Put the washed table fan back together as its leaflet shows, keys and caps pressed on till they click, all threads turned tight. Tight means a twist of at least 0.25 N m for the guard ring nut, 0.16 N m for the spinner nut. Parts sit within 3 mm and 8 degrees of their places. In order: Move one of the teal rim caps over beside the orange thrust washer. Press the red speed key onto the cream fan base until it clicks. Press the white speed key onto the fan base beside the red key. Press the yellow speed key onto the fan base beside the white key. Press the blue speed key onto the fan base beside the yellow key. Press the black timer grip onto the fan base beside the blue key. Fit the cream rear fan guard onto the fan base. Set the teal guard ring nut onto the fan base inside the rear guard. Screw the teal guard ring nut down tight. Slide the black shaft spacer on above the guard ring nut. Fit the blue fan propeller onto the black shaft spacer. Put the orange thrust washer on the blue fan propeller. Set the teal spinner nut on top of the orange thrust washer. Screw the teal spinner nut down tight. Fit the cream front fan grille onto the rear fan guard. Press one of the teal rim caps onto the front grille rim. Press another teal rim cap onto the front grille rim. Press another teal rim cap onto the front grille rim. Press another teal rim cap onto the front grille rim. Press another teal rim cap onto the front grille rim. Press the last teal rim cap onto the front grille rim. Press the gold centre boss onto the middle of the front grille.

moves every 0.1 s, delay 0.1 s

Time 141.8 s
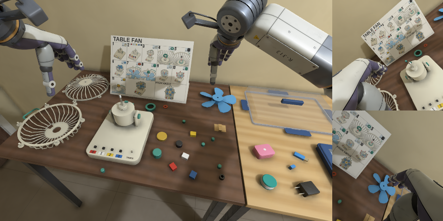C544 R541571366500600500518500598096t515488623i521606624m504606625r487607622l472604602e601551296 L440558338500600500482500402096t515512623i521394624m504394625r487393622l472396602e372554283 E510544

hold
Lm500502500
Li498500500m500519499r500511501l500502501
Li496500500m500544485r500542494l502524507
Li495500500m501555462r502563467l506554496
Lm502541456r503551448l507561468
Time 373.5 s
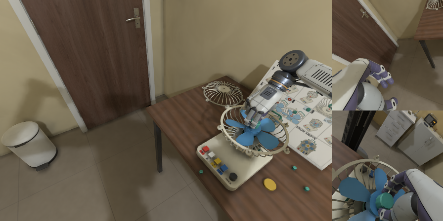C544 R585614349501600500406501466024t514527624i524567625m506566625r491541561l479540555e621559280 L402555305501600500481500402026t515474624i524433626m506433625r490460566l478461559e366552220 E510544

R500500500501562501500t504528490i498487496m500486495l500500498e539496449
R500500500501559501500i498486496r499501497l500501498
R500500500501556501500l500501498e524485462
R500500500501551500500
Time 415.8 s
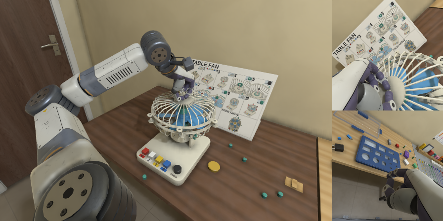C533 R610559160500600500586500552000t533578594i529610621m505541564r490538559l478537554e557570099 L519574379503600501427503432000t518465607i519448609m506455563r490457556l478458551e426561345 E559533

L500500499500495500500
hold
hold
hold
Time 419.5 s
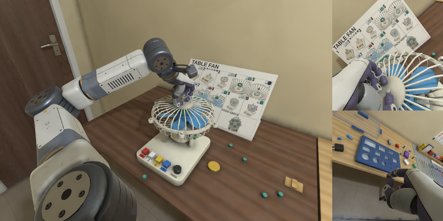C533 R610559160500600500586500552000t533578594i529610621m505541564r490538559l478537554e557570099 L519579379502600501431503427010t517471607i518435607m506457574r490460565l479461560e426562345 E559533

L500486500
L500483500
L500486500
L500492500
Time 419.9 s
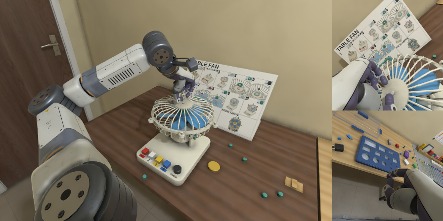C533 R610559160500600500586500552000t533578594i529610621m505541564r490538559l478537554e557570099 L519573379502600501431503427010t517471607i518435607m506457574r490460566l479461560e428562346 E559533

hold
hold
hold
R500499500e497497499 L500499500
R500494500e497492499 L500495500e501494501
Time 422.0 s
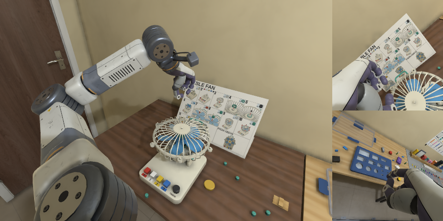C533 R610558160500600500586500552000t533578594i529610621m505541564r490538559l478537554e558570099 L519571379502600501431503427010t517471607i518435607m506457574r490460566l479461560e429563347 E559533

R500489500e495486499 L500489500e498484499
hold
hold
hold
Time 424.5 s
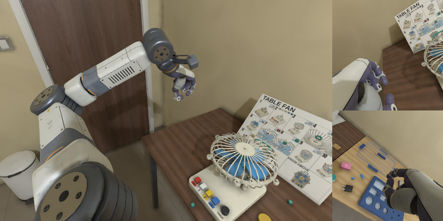C533 R610560160500600500586500552000t533578594i529610621m505541564r490538559l478537554e557570099 L519573379502600501431503427010t517471607i518435607m506457574r490460566l479461560e428562347 E559533

E456519
E421533
E392546
E377552
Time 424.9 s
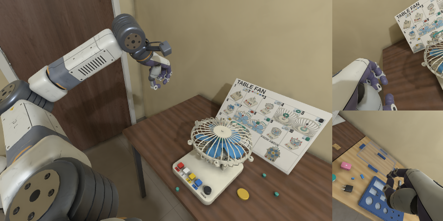C539 R623557189500600500570500571000t533578594i529610621m505541564r490538559l478537554e587567117 L481570379502600502451503413010t517471607i518435607m506457574r490460566l479461560e400559325 E544539

E381550
E402541
E438526
hold
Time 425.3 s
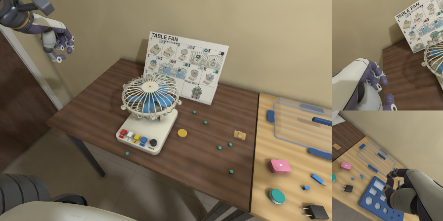C549 R628554241501600500536500593000t533578594i529610621m505541564r490538559l478537554e623564161 L423567360501600502490503401010t517471607i518435607m506457574r490460566l479461560e370556279 E521549

hold
hold
hold
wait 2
L502488499t500503500i499497500
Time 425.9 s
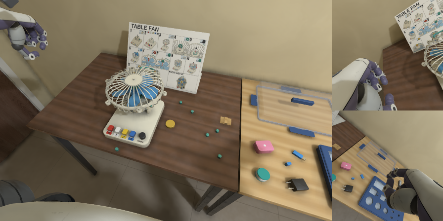C550 R627553250501600500530500595000t533578594i529610621m505541564r490538559l478537554e627563170 L414566355501600502497503400010t517471607i518435607m506457574r490460566l479461560e367555270 E517550

L507479498500499500500
L524485493500498500500
L541502487500497500500
L552518483
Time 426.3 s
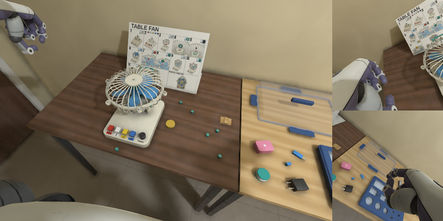C550 R627553250501600500530500595000t533578594i529610621m505541564r490538559l478537554e628563170 L419561353501600503498503400014t517473607i517432608m506456574r490460566l479461560e368553273 E517550

L553523483499497500500
L553527484
L552528484499497500500
L552529484
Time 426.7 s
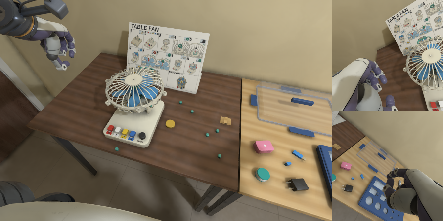C550 R627553250501600500530500595000t533578594i529610621m505541564r490538559l478537554e627563170 L441571346501600502502502400014t517473607i517432608m506456574r490460566l479461560e371550283 E517550

L552529484500498500500
L552529485500498500500e525489544
L552529487500498500500e530489548
L552529492499498500500e539490552
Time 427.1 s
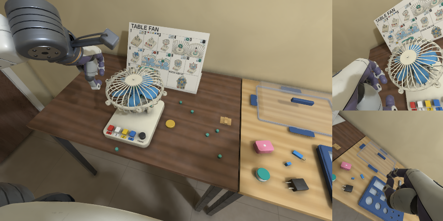C550 R627553250501600500530500595000t533578594i529610621m505541564r490538559l478537554e627563170 L458581340500600502505502400014t517473607i517432608m506456574r490460566l479461560e377548295 E517550

L552530496499497500500
L552531502
L552531507500497499500
L551531514
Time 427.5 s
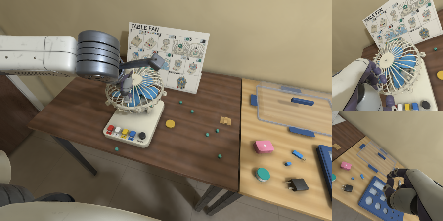C550 R627553250501600500530500595000t533578594i529610621m505541564r490538559l478537554e627563170 L478592339500600501508501400014t517473607i517432608m506456574r490460566l479461560e394546314 E517550

L549531519500498500500e551508534
L547530524500498500500
L546530528500497500500
L544529531
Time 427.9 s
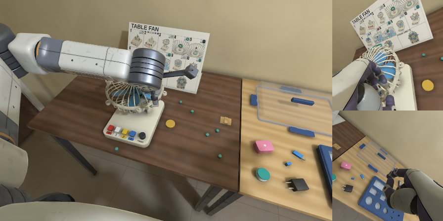C550 R627553250501600500530500595000t533578594i529610621m505541564r490538559l478537554e628563170 L496604346500600501511501401014t517473607i517432608m506456574r490460566l479461560e414549328 E517550

L542529532500498500500
L541528533500498499500
L542528534500497499500e546513510
Re500501500 L542530534
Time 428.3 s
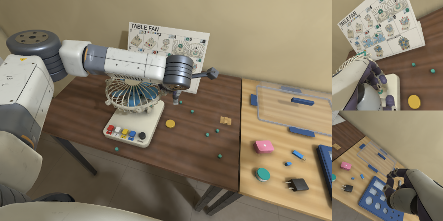C550 R627553250501600500530500595000t533578594i529610621m505541564r490538559l478537554e628563170 L512615358500600500514500401014t517473607i517432608m506456574r490460566l479461560e431555334 E517550

L541531533501498500500
L539534532501498500500
L535539529501497500500
L527546523500497499500
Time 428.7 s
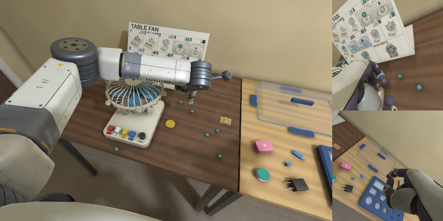C550 R627553250501600500530500595000t533578594i529610621m505541564r490538559l478537554e628563170 L528627370499600500517500401014t517473607i517432608m506456574r490460566l479461560e449561336 E517550

L519551516
L508548509500498499500
L502539504
L499524502
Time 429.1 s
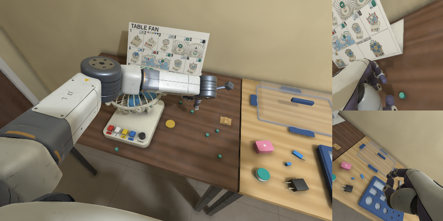C550 R627553250501600500530500595000t533578594i529610621m505541564r490538559l478537554e627563170 L534645375500600499520499402014t517473607i517432608m506456574r490460566l479461560e461572333 E517550

L499511500
hold
hold
hold
hold
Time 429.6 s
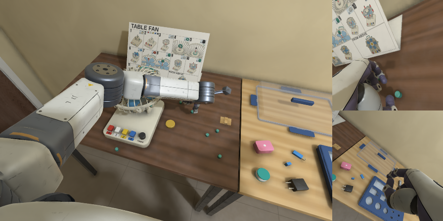C550 R627553250501600500530500595000t533578594i529610621m505541564r490538559l478537554e628563170 L534649375500600500520500402014t517473607i517432608m506456574r490460566l479461560e462576332 E517550

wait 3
L501510499e505502499
L502521499
L502528498
L501524499
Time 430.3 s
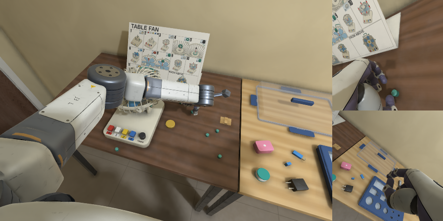C550 R627553250501600500530500595000t533578594i529610621m505541564r490538559l478537554e628563170 L535654375500600500520500402014t517473607i517432608m506456574r490460566l479461560e463577332 E517550

L501515499
L500506500501499500500
hold
Lt500495500i500505500
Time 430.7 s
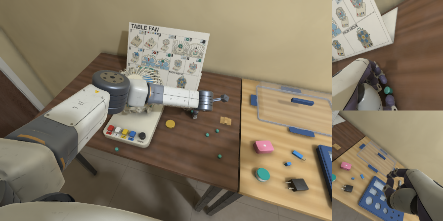C550 R627553250501600500530500595000t533578594i529610621m505541564r490538559l478537554e628563170 L535659375500600500521500402014t517473607i517432608m506456574r490460566l479461560e465580330 E517550

hold
hold
Li500505500
Lt500499500i500505500
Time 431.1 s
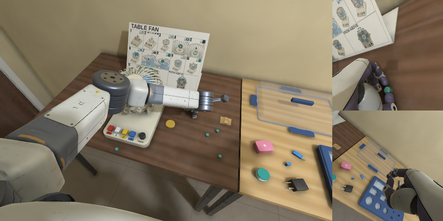C550 R627553250501600500530500595000t533578594i529610621m505541564r490538559l478537554e627563170 L535659375500600500521500402007t517469607i518437608m506456574r490460566l479461560e465581330 E517550

Lt500499500i500505500
Lt500497500i501505500
Lt500498500i500501500
Lt501498498i501502498m500500499l500500499
Lt501496497i501505497m500500497r500500497l500500497
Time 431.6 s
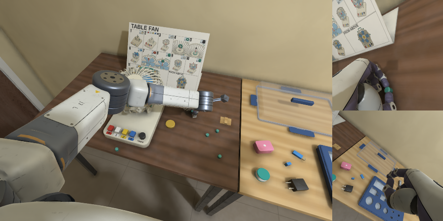C550 R627553250501600500530500595000t533578594i529610621m505541564r490538559l478537554e627563170 L535659375500600500521500402003t517467607i518442609m506456574r490460566l479461560e465580330 E517550

Lt501494496i501508496
Li501507496m500500497r500500497
Lt500493497i501508496m500500497r500500497l501499498
Lm500500497l501499498
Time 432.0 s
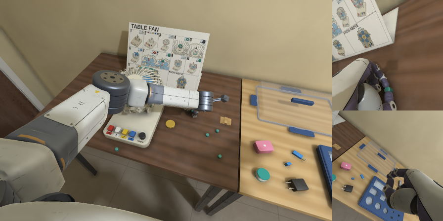C550 R627553250501600500530500595000t533578594i529610621m505541564r490538559l478537554e627563170 L535659375500600500521500402002t518466606i518442608m507456571r490460563l479461557e465581330 E517550

Lm500500497r500500497l501499498
Lm500500497r500500497l500500498
L500494500
L500484500500501500500m500500497r500499497l500500498
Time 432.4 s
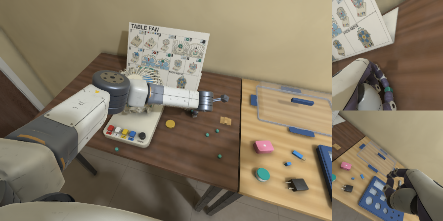C550 R627553250501600500530500595000t533578594i529610621m505541564r490538559l478537554e627563170 L535659375500600500521500402002t518466606i518442608m507456567r490460560l479460554e465581330 E517550

L500469501500502500500e491481507
L500456500500504500500e488475509
L500445500500505500500i502509495m500499498r499499499l500499499e487468510
L500440500499506501500e487466509
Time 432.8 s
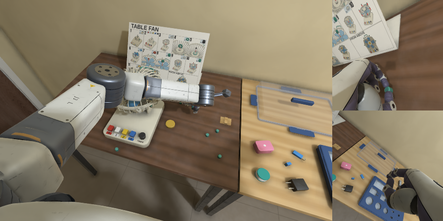C550 R627553250500600500530500595000t533578594i529610621m505541564r490538559l478537554e627563170 L535647375500600501518501402002t518466606i518442608m507456564r490459557l479460552e460572333 E517550

L499437500499506500500e487465508
L498436500500506500500r500498499l500499499e485465506
Re499498498 L491438501500506500500
L483441502500507500500
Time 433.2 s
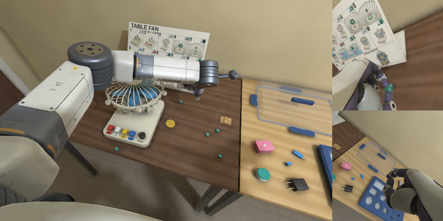C550 R627552250500600500530500595000t533578594i529610621m505541564r490538559l478537554e628563170 L535626375500600500511500401002t518466606i519442608m507455563r490458556l478458552e456561335 E517550

L470447503499508500500
L459456504499508500500
L448467506499508500500
L442479506500507500500
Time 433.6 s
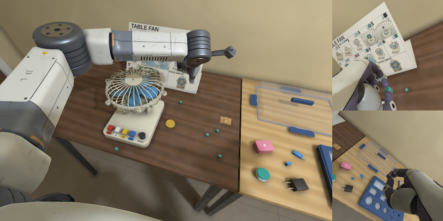C550 R627553250500600500530500595000t533578594i529610621m505541564r490538559l478537554e627563170 L523604376500600500500500400002t518466606i519442608m507455563r490457556l478458551e437550335 E517550

L439489506500507500500e439493484
L438495506500506500500
L438498506500506500500
L437500506499506500500
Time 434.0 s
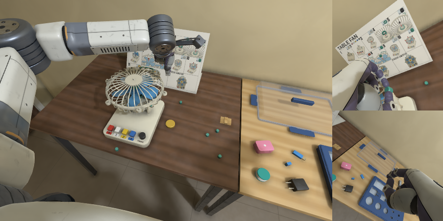C550 R627553250500600500530500595000t533578594i529610621m505541564r490538559l478537554e627563170 L503600378500600500492501400002t518466606i519442608m507455563r490457556l478458551e420548330 E517550

L436501506499506501500
L436501506499506501500e451501467
L437501506500506500500e455501465
L437500506500506500500e459500464
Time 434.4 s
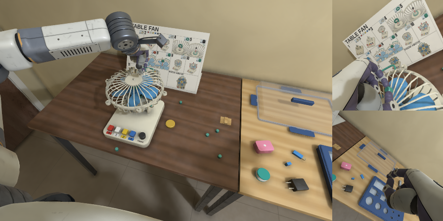C550 R627553250500600500530500595000t533578594i529610621m505541564r490538559l478537554e627563169 L476600381500600500484500401002t518466606i519442608m507455563r490457556l478458551e396550316 E517550

L437502506500506500500
L438503506500507500500
L441509506500507500500
L449518505500506500500
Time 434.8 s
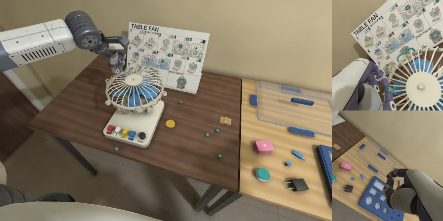C550 R627553250500600500530500595000t533578594i529610621m505541564r490538559l478537554e627563170 L453601383500600500475500403002t518466606i519442608m507455563r490457556l478458551e383552303 E517550

L464526504500504500500
L482529502500503500500
L495523501
L500513500
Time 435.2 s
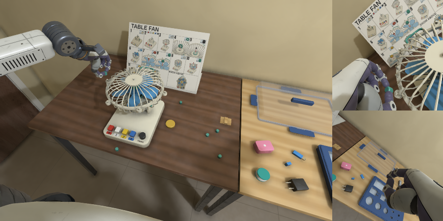C550 R627553250501600500530500595000t533578594i529610621m505541564r490538559l478537554e627563170 L441610385500600500470500405002t518466606i519442608m507455563r490457556l478458551e380554299 E517550

hold
hold
hold
L500503500
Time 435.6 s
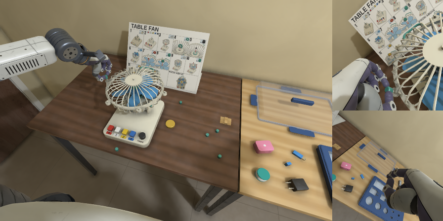C550 R627553250501600500530500595000t533578594i529610621m505541564r490538559l478537554e627563170 L440612385500600500470500405002t518466606i519442608m507455563r490457556l478458551e380554299 E517550

L501506501
L501508501
L501507501
hold
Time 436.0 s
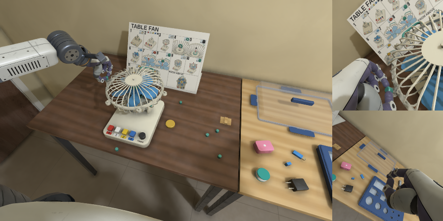C550 R627553250501600500530500595000t533578594i529610621m505541564r490538559l478537554e627563170 L441614385500600500470500405002t518466606i519442608m507455563r490457556l478458551e380555299 E517550

hold
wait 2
L500504500t501492497i502511494
L500507500t501487494i503515491
L500510500t501486493i502515490
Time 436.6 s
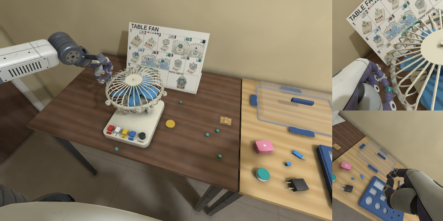C550 R627553250501600500530500595000t533578594i529610621m505541564r490538559l478537554e627563170 L441615385500600500470500405002t518466606i519442608m507455563r490457556l478458551e380555299 E517550

L500511499t501485492i502516489
Li503516490
L500509500
L500505500
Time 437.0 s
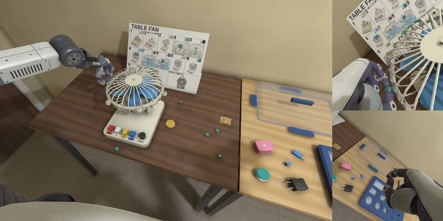C550 R627553250501600500530500595000t533578594i529610621m505541564r490538559l478537554e627563170 L441616386500600501470501405002t518466606i520443608m507455563r490457556l478458551e380556300 E517550

L500502500
L500499500
L500496500
L500495500
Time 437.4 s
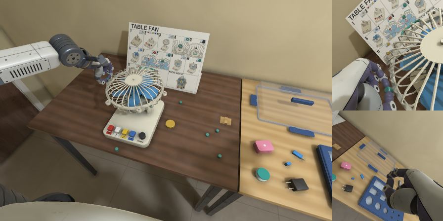C550 R627553250500600500530500595000t533578594i529610621m505541564r490538559l478537554e627563170 L441616385500600500470500405002t518466606i519443608m507455563r490457556l478458551e380555299 E517550

hold
hold
hold
hold
Lt501492496i501509494
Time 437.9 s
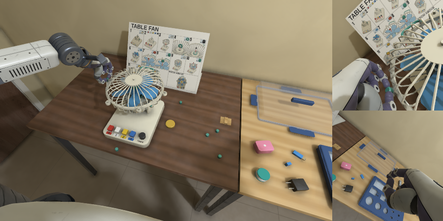C550 R627553250501600500530500595000t533578594i529610621m505541564r490538559l478537554e627563169 L441615385500600500470500405002t518466607i519443609m507455563r490457556l478458551e380555299 E517550

Lt500500499i500500501
Lt500502500i500498500
Lt500505501i500495500
Lt499509500i499488499m500501503r500501502l500501501
Lt499507500i498490499m500501506r500504504l501502504
